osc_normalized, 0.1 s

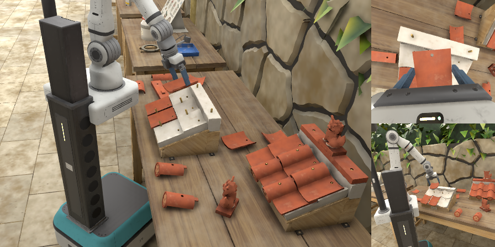R 160 -344 256, 23 -29 -93, -41 -89 18, 95. Base. Camera -951 -1118 880, 71 47 -53, 58 -82 4

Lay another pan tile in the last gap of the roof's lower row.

[-0.136, -0.021, -0.047, 0.006, -0.075, -0.069, -0.56, 0.000, 0.000, 0.000]
